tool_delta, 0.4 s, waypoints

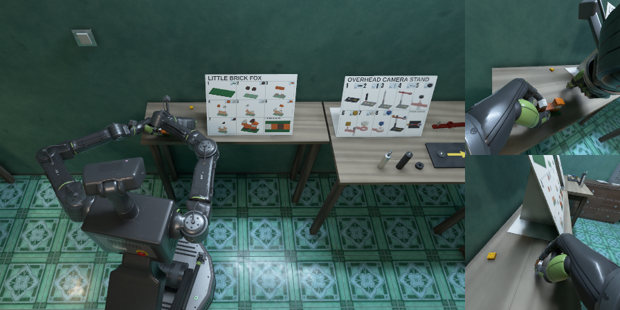R -209 1307 1034, 6 87 50, 99 -1 -10, 2, tips 16 35 124, 15 61 125, 7 44 68, -9 40 61, -21 40 55. L -348 1308 990, 76 64 -8, -13 4 -99, 3, tips 16 -34 124, 16 -60 125, 6 -45 63, -10 -43 56, -22 -42 50. Base. Camera 2108, 0 84 55, 100 0 0

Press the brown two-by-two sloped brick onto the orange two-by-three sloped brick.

R506491477516501470498t501508498i501494498m500500497r499502497l500500498 L500500500500500500497t501487496i501512496m500500500r500500500l500500500 B500500500
